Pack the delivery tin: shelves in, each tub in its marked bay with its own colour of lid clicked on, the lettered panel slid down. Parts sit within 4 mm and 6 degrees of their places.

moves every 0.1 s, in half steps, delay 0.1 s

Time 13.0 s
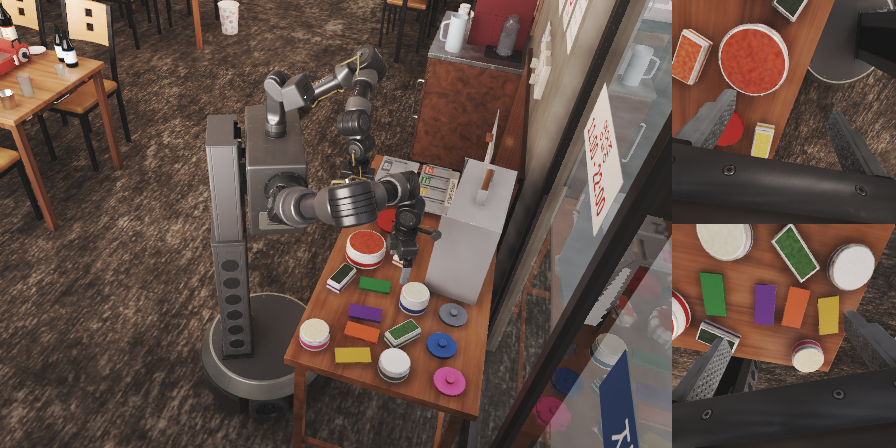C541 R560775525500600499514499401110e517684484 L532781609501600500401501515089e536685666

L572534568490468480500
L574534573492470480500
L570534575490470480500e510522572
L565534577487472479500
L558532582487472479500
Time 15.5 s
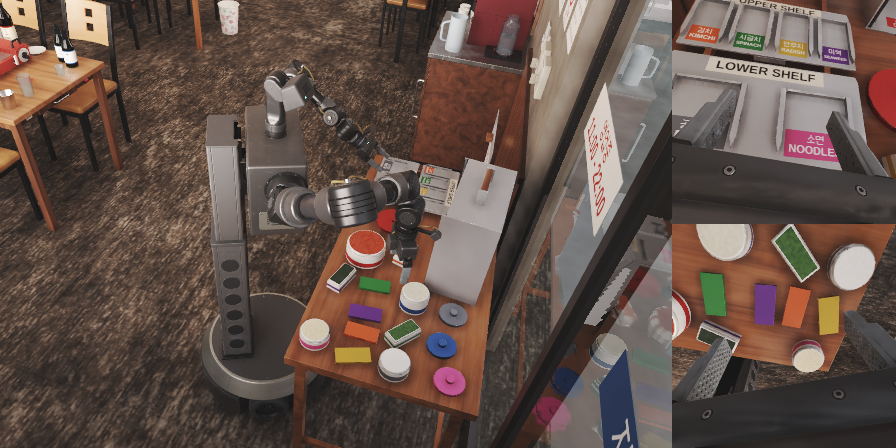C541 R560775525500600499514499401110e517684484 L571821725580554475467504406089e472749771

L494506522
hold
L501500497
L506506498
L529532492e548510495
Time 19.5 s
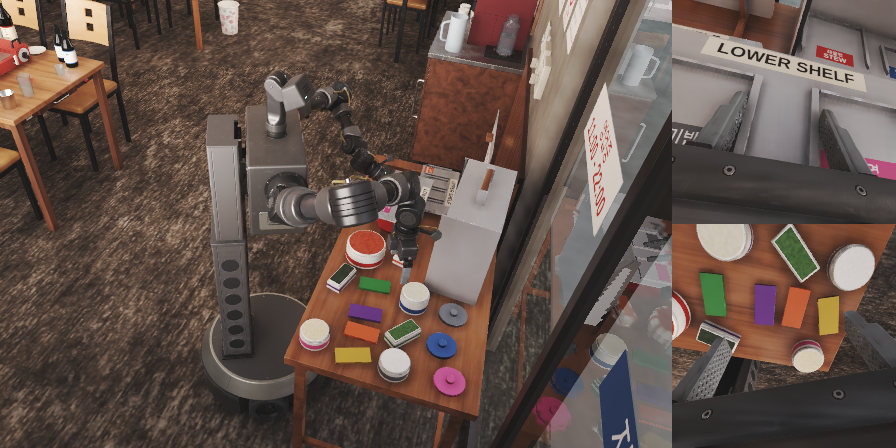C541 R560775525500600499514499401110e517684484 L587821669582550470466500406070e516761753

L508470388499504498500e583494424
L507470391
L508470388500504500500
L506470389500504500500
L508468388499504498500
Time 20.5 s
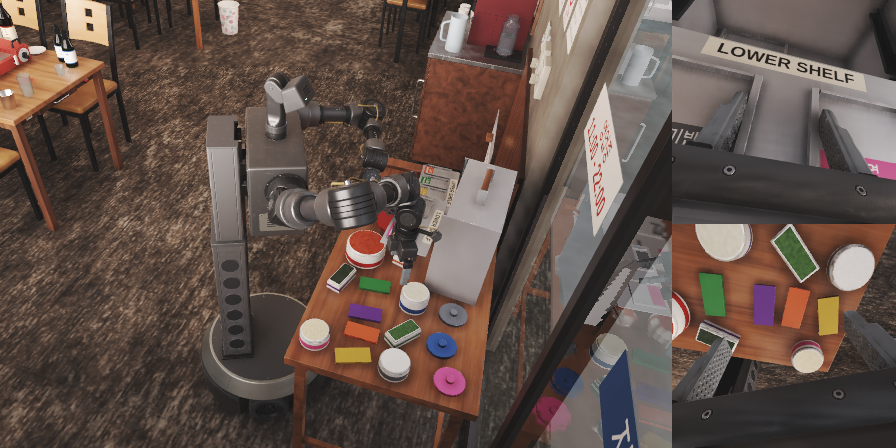C541 R560775525500600500514500401110e517684485 L590810622580550467462500408070e548757712

hold
hold
hold
hold
hold
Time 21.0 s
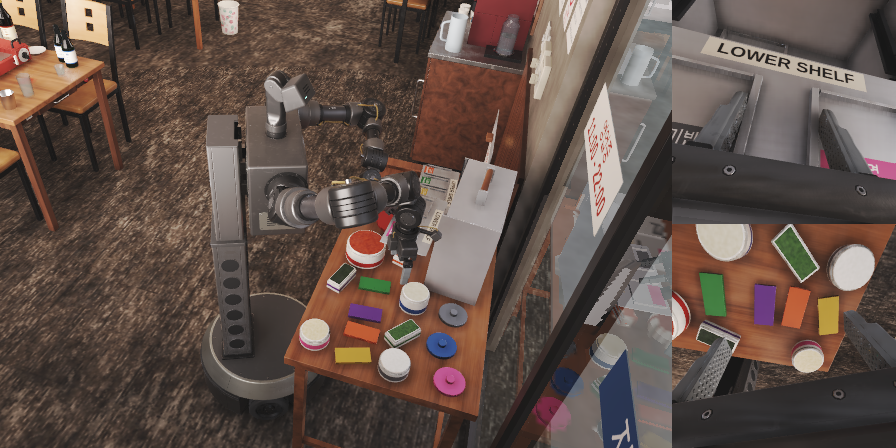C541 R560775525500600499514499401110e517684484 L590810623580550467462500408070e548757712

L498496501
hold
hold
L516496491500498500500
L534496484502498499500
L545498479
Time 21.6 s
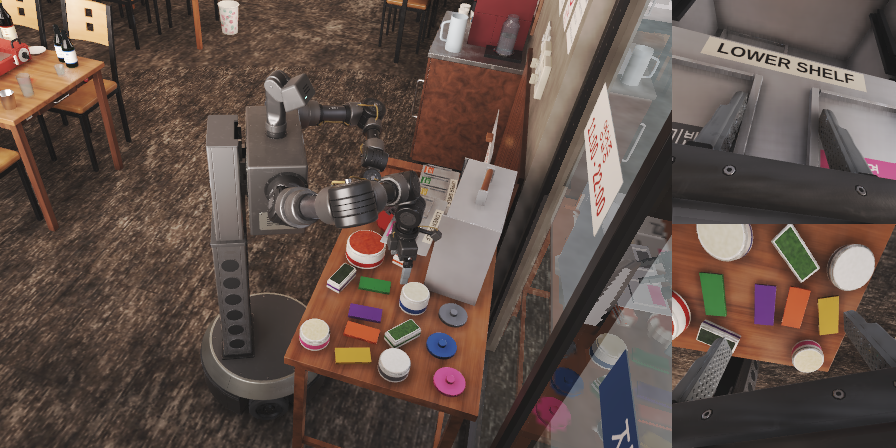C541 R560775525500600499514499401110e517684484 L591810622580550467462500407070e548757712

L544498482
L535504485
L527508491
L528506490
L531498487
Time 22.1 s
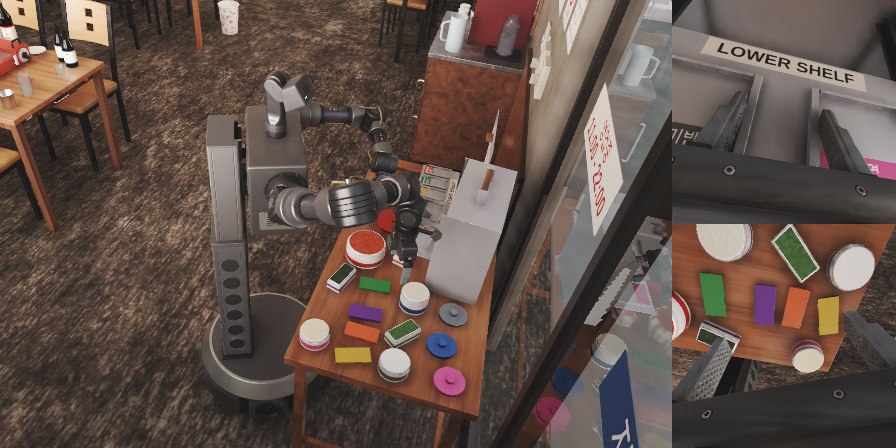C541 R560775525500600499514499401110e517684484 L601811618580550468462500407070e550756706

L521496489
hold
hold
hold
hold
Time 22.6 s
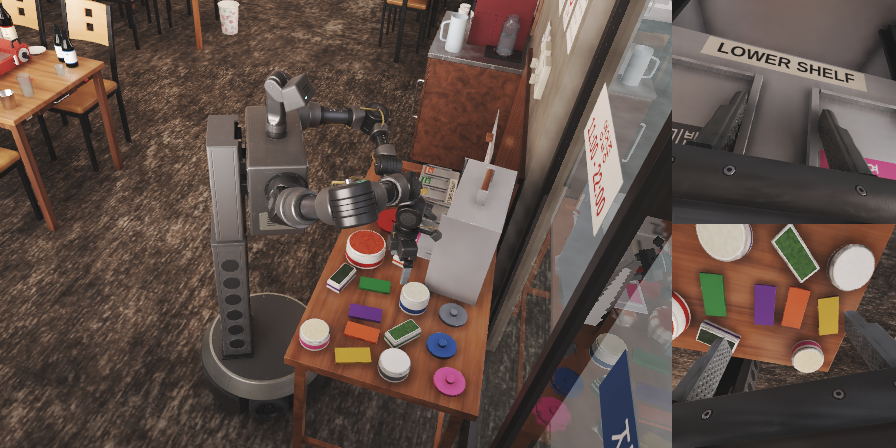C541 R560775525500600499514499401110e517684484 L606811616580550468462500407070e551756704

hold
L528498488
L557498476
L573496472
L573496472499498498500
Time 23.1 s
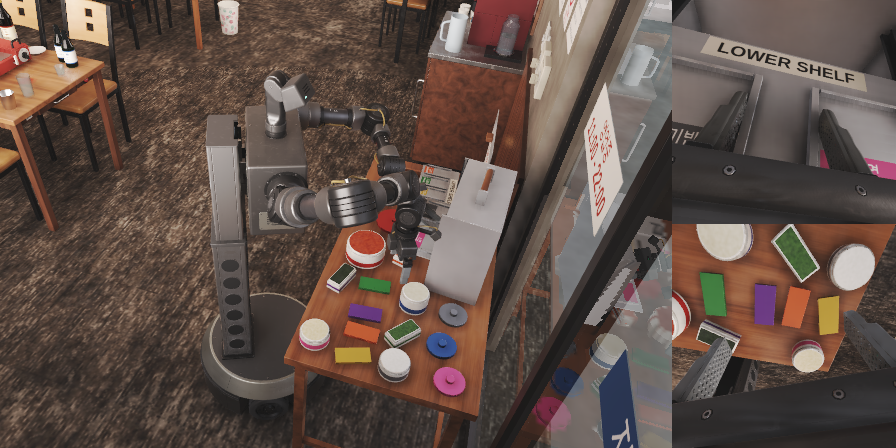C541 R560775525500600499514499401110e517684484 L610811614580550467462500407070e552756701

L571498473
L568496471
L564498476
L560498477499500498500
L544498482
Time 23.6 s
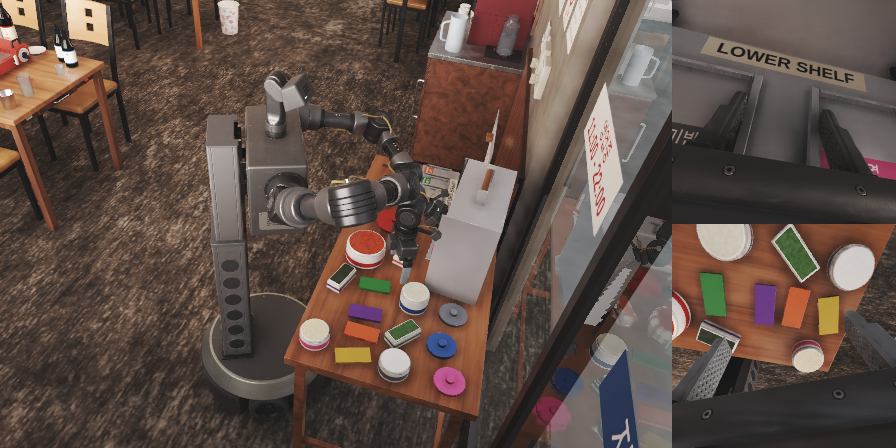C541 R560775525500600499514499401110e517684484 L630811606581550468463500407070e554756688

L530498488
L513498495
L506500500500500500512
hold
L502500499500498500500
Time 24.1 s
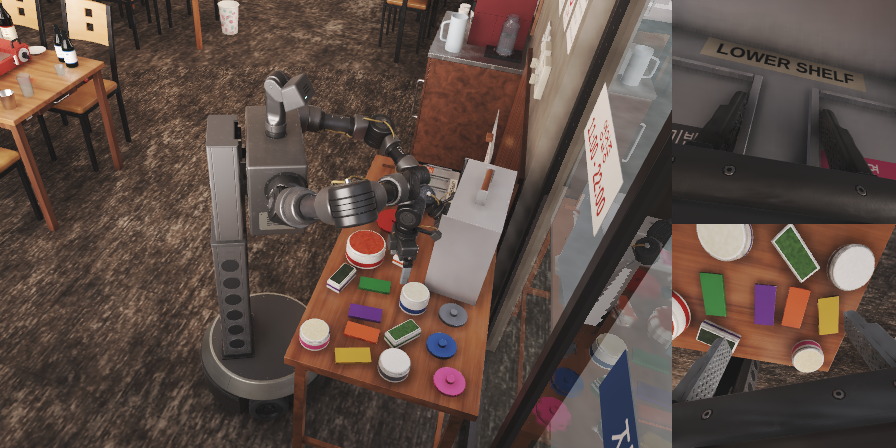C541 R560775525500600499514499401110e517684484 L637811603580549467462500408070e554757683

hold
L494500502
L470490512
L443482524e497482551
L419484534e494482568
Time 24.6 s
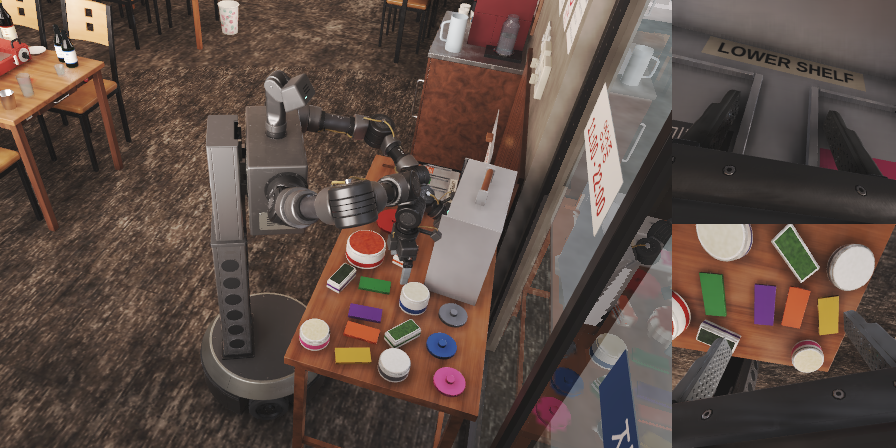C541 R560775525500600500514499401110e517684484 L635811604581549467463500407082e554756684

L402490541e490488574
L395496544
L402496541
L436496524
hold
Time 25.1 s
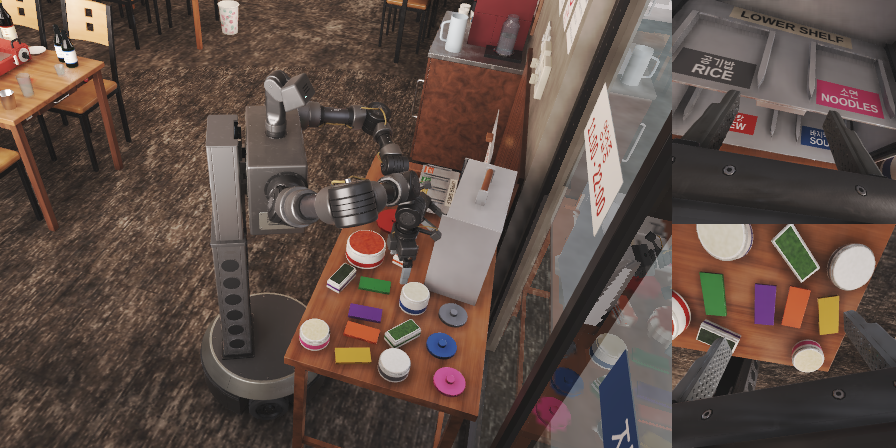C541 R560775525500600499514499401110e517684484 L611808614581549467463500407082e552754702

hold
hold
hold
L499500503
L500504526500500500463
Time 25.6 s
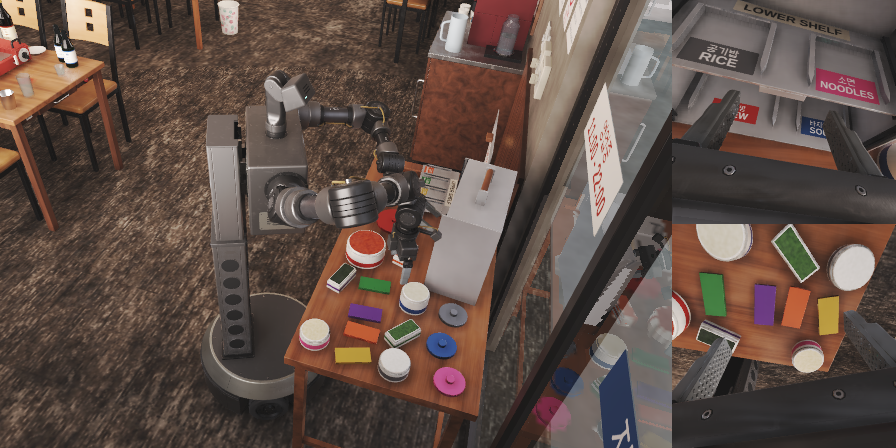C541 R560775525500600499514499401110e517684484 L608808615581549467463500407082e551754703

L502510566500498500500
L505514600
L505516611500498500500
L505516611500498500500e457492585
L506516608500498500500
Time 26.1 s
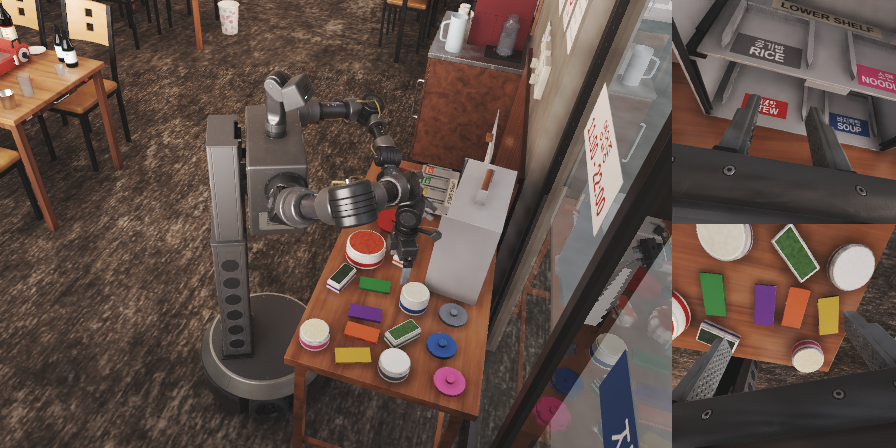C541 R560775525500600499514499401110e517684484 L609810632581549469464500407045e546754718

L507516610500498500500
L506518608500498500500
L505516611500496500500
L504516609e447494561
L506516608
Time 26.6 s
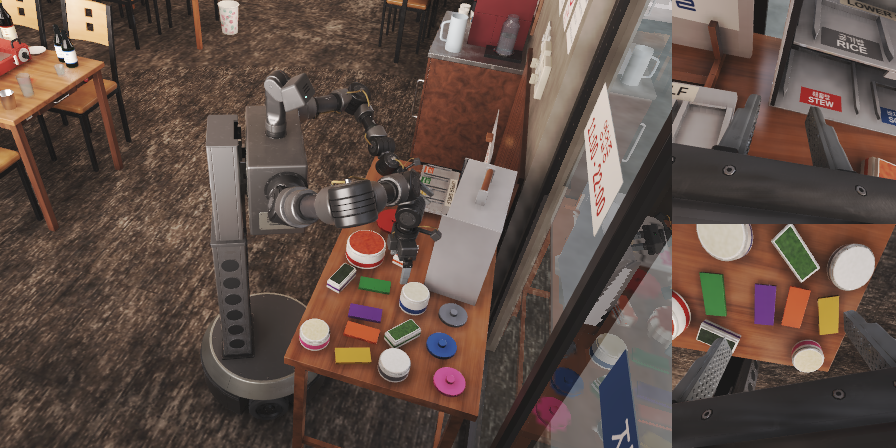C541 R560775525500600500514499401110e517684484 L611815660582550471466500406045e533754738

L506516608500498500500
L506516608500496500500
L505518611500496500500
L504516609
L505518611500498500500e458496530
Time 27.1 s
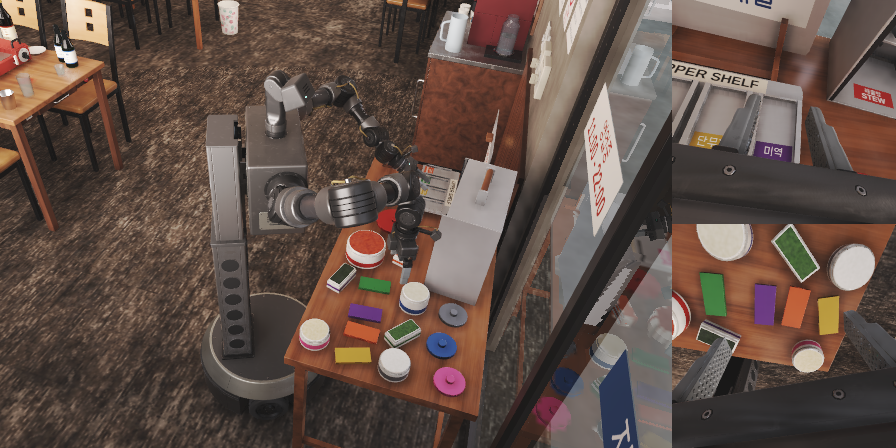C541 R560775525500600499514499401110e517684484 L613819688582549472468500405045e519753751

L509518600500496500500
L515520587
L521530565
L531538539
L540548514
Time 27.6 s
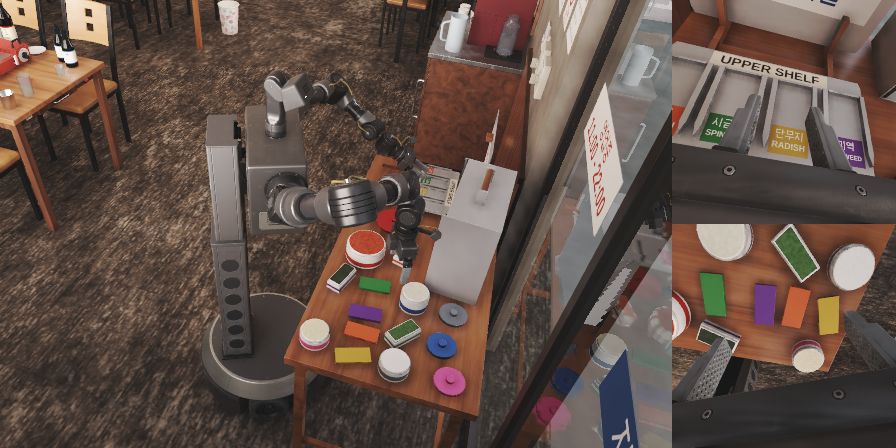C541 R560775525500600499514499401110e517684484 L616824713583549474470500405045e512755756

L548552495500498500500
L538542488
L518522492
hold
L498498501
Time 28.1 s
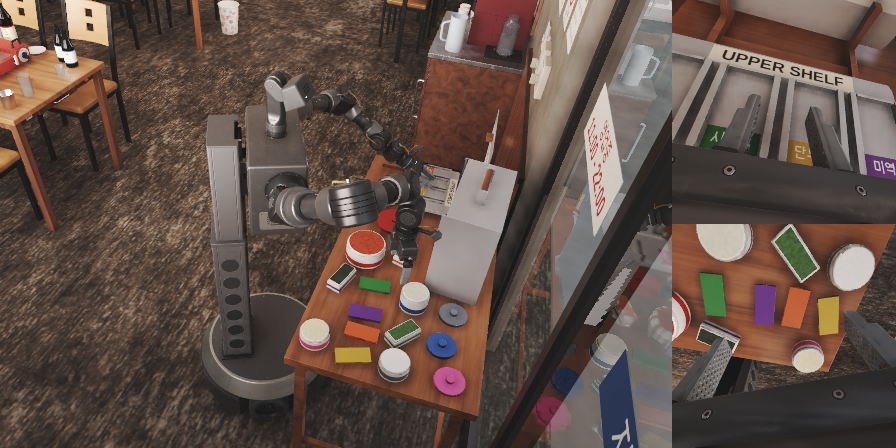C541 R560775525500600499514499401110e517684484 L625835713583550474470500405045e520762749

hold
hold
hold
L503500501
hold
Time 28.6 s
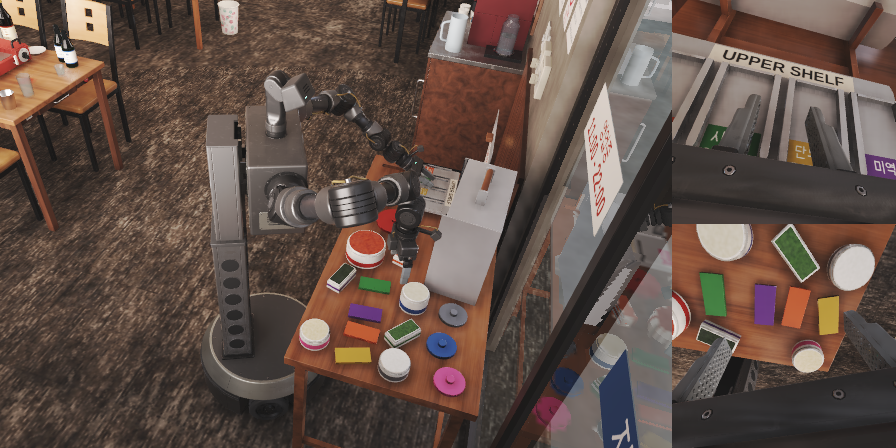C541 R560775525500600499514499401110e517684484 L625835713583550474471500404045e520762749

hold
hold
L507512497
L514524496501502502500
L514528496
L508522499
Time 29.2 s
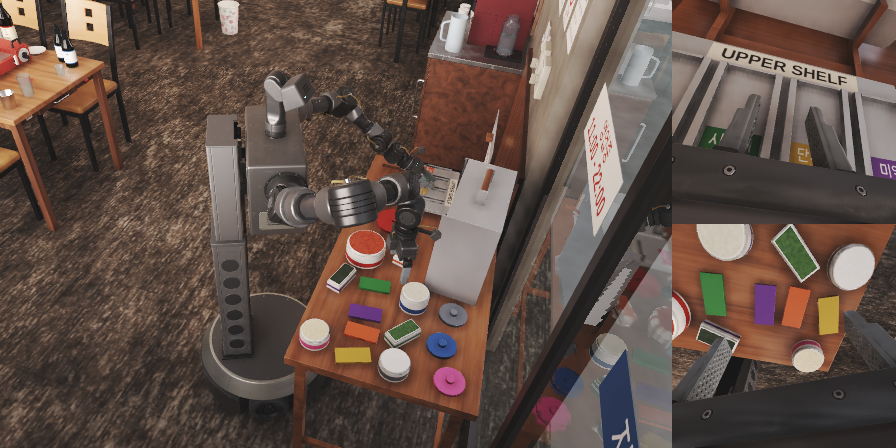C541 R560775525500600499514499401110e517684484 L626836713583550474471500404045e522764747

L502514499
hold
L498502501
L500502500500500500460
L500502500500500500460
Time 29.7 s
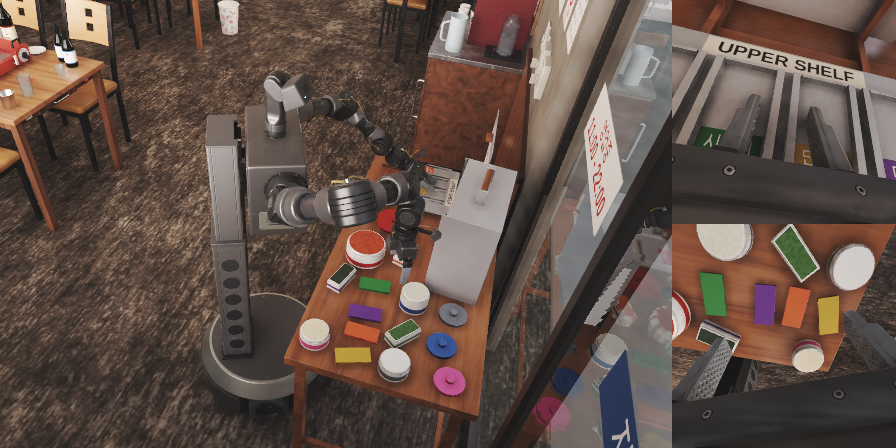C541 R560775525500600499514499401110e517684484 L628840713582550474470500405045e523766745

L500502500500500500460
L500502500500500500472
hold
hold
L497478497
L492456490
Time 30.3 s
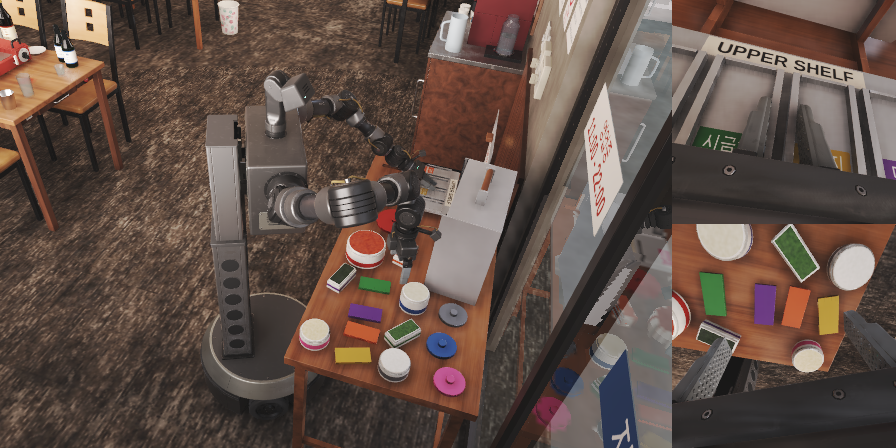C541 R560775525500600499514499401110e517684484 L628840712583550474470500405026e523767745

L477436471e485452526
L453434446499502498500e481456527
L438440430e478464526
L434444426499504498500
L433448424
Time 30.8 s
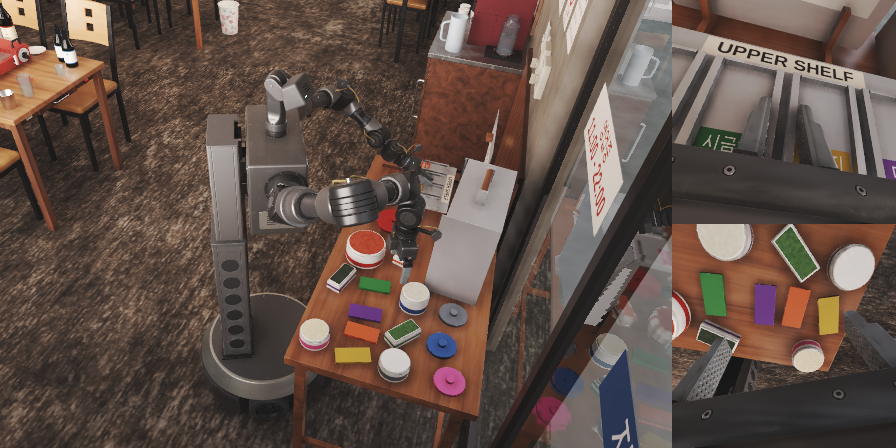C541 R560775525500600499514499401110e517684484 L621829705582551474470500405026e519757751

L435446423497504499500
L435446423497504499500
L438444420499504498500
L446446417499504498500e516476491
L453446413
